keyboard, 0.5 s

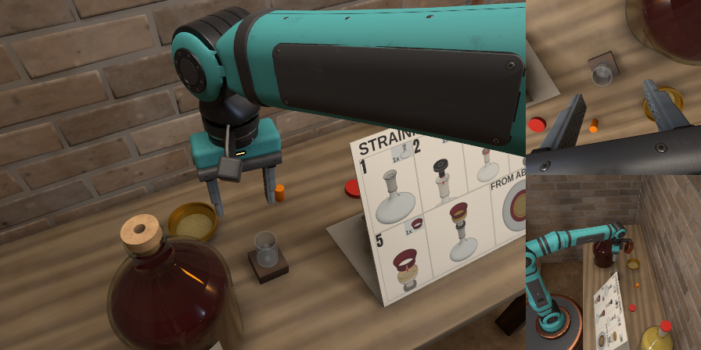R -55 400 355, 1 100 -5, -97 0 -26, 66. Camera 619, -5 70 71, 100 7 0

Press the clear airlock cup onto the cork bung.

> d15 f73 w14 i1
